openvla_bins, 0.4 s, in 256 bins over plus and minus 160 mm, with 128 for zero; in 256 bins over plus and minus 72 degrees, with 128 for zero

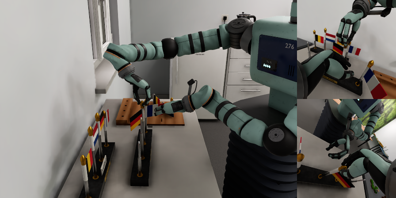R -26 12 971, 1 92 39, 89 17 -42, 9, tips 12 29 104, 20 51 105, 5 51 105. L 45 46 1024, -48 23 84, 82 -23 53, 13, tips 13 -27 104, 18 -52 106, 4 -52 105. Base. Camera 589, -1 -92 -38

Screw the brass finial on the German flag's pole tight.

130 129 130 129 190 155 0 128 127 129 128 127 128 128 128 128 128 128 128 128 128 128 42 128 128 128 128 128 128 128 128 128 128 128 128
